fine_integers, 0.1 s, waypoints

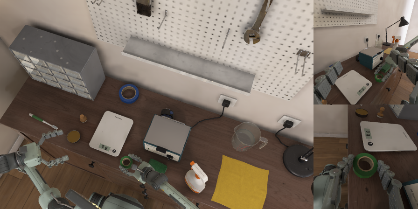R 399 23 49, 22 78 -59, 96 -27 0, 60. L 329 245 310, 66 -74 -7, -72 -66 20, 116. Camera 142 -235 1442, 39 15 -91, 36 -93 0
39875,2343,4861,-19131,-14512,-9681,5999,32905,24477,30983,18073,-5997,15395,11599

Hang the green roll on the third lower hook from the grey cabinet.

39890,2337,6251,-19210,-14396,-9828,4601,32909,24467,32330,18069,-5996,15393,11600
